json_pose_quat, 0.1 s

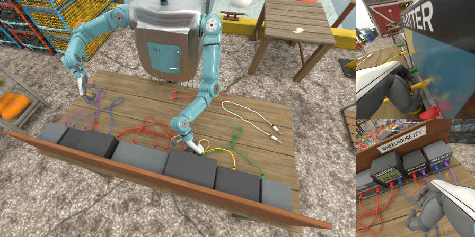R 453 -285 983, -1 83 -57, 74 -38 -56, 15, tips 17 26 106, 17 68 107, 7 44 74. L 626 294 855, 48 -4 -88, 1 -100 5, 1, tips 15 -35 106, 18 -57 109, 7 -45 63. Base. Camera 864 304 1672, -49 -16 -86, -27 96 -3
{"right": {"position": [0.453, -0.285, 0.983], "rotation": [0.428, -0.809, -0.358, -0.185], "gripper": 0.015, "thumb": [0.017, 0.026, 0.106], "index": [0.017, 0.068, 0.107], "middle": [0.007, 0.044, 0.074]}, "left": {"position": [0.626, 0.294, 0.855], "rotation": [0.024, 0.968, 0.012, 0.249], "gripper": 0.001, "thumb": [0.015, -0.035, 0.106], "index": [0.018, -0.057, 0.109], "middle": [0.007, -0.045, 0.063]}, "base": [0.000, 0.000, 0.000]}

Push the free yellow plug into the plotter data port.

{"right": {"position": [0.454, -0.285, 0.982], "rotation": [0.429, -0.809, -0.358, -0.184], "index": [0.017, 0.069, 0.108]}, "left": {"position": [0.624, 0.295, 0.855], "rotation": [0.025, 0.968, 0.008, 0.250], "gripper": 0.000, "thumb": [0.015, -0.034, 0.106], "index": [0.018, -0.057, 0.110], "middle": [0.007, -0.045, 0.062]}}
